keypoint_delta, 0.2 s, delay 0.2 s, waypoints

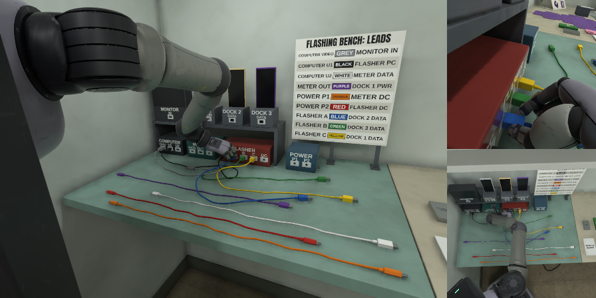R 12 328 873, 37 77 52, 83 -2 -56, 0, tips 9 36 102, 12 57 106, 6 38 53, -8 36 47. Base. Camera 362, -2 33 95, 100 5 0

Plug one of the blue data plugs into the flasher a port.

R499500497498500502498500502t507520491i506467486m500500500r500500500 B500500500
